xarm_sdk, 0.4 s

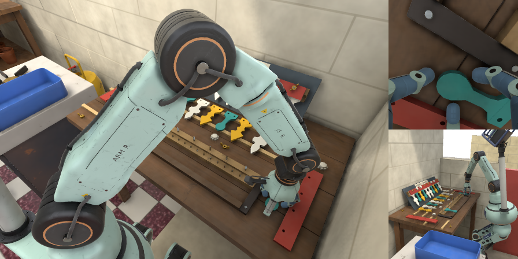R 286 -368 15, 1 1 -100, 99 -16 1, 53, tips 0 -34 147, 30 17 147, -30 17 146. Base. Camera -109 -314 676, 62 33 -71, 46 -89 -2
arm.set_servo_cartesian([286.5, -368.3, 14.8, 179.6, -0.5, 80.5])
arm.set_gripper_position(315)
arm.move_thumb(0.0, -34.3, 146.5)
arm.move_index(29.8, 17.2, 146.8)
arm.move_middle(-29.7, 17.2, 146.5)
base.move(0.0, 0.0, 0.0)

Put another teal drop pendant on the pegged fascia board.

arm.set_servo_cartesian([285.9, -368.0, 12.9, 179.6, -0.5, 80.5])
arm.set_gripper_position(256)
arm.move_thumb(0.0, -29.1, 146.4)
arm.move_index(24.7, 14.4, 146.7)
arm.move_middle(-25.8, 15.4, 146.4)
